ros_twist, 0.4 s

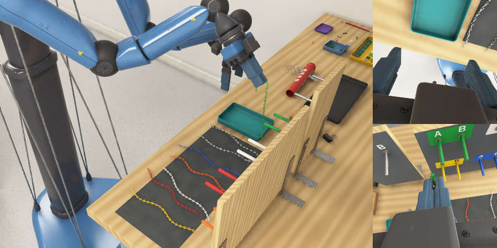R 643 148 1214, 72 -8 -69, -10 -99 1, 5. L 469 372 1018, 0 0 -100, 0 -100 0, 94. Camera 918 -671 1797, -39 64 -66, 84 54 3

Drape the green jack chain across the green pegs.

right_twist: {linear: {x: 0.009, y: 0.027, z: 0.012}, angular: {x: 0.00, y: -0.01, z: -0.01}}
right_gripper: {position: 0.000}
left_twist: {linear: {x: 0.000, y: 0.000, z: 0.000}, angular: {x: 0.00, y: 0.00, z: 0.00}}
left_gripper: {position: 0.094}
